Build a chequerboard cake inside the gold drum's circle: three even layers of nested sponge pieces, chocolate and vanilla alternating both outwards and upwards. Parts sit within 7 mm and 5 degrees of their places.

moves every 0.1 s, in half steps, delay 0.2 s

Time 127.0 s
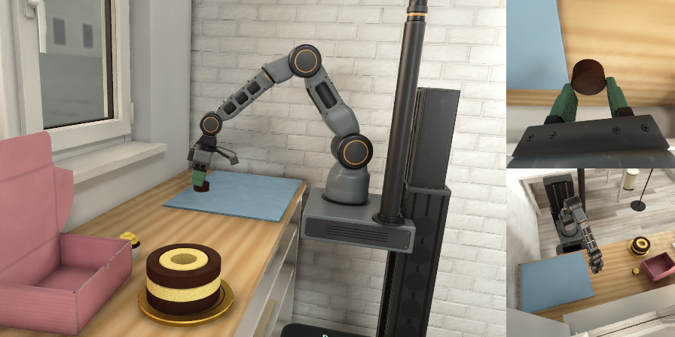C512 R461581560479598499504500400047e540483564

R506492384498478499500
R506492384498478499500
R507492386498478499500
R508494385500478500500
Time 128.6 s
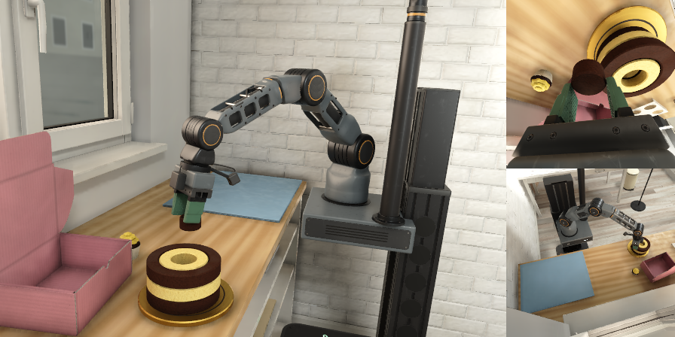C512 R466575462484598487564500423047e534507522

R505512421497486501500
R504518447497490501500
R501512474
hold
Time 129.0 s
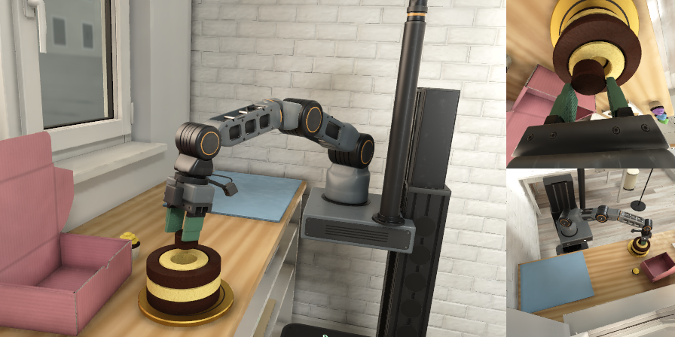C512 R468577443486598485573500432047e532527512

hold
hold
hold
hold
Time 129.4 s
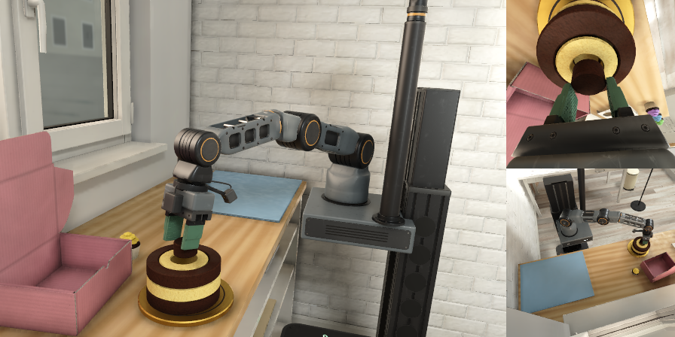C512 R468578441486598484574500433047e532529511

R499506502
R499512502
R499520502
R501524503
R501526503
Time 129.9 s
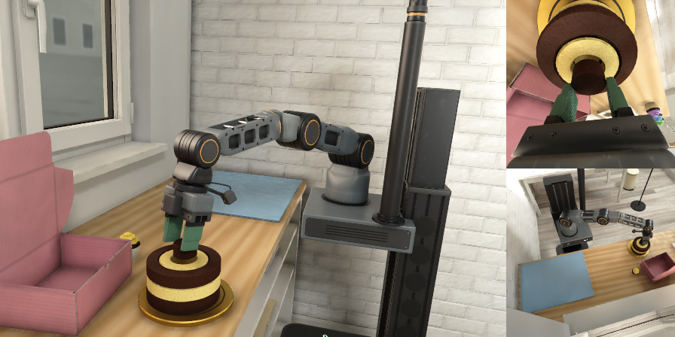C512 R468580441486598484574500433047e532529511

R500522500
R500516500
R500510500500500500507
hold
